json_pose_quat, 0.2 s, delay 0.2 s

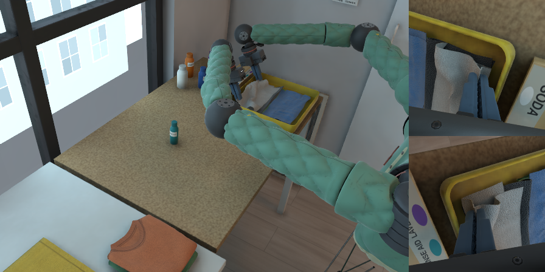R 765 -515 820, -49 -1 -87, -87 0 49, 2. L 764 -308 821, -48 0 -88, 88 1 -48, 2. Base. Camera 225 941 1661, 38 -69 -62, -85 -52 6
{"right": {"position": [0.765, -0.515, 0.820], "rotation": [0.180, 0.686, -0.683, -0.177], "gripper": 0.002}, "left": {"position": [0.764, -0.308, 0.821], "rotation": [0.175, -0.683, -0.688, 0.174], "gripper": 0.002}, "base": [0.000, 0.000, 0.000]}

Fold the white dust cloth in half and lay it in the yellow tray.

{"right": {"position": [0.758, -0.515, 0.837], "rotation": [0.154, 0.692, -0.687, -0.156], "gripper": 0.000}, "left": {"position": [0.757, -0.308, 0.836], "rotation": [0.150, -0.688, -0.693, 0.154], "gripper": 0.000}}
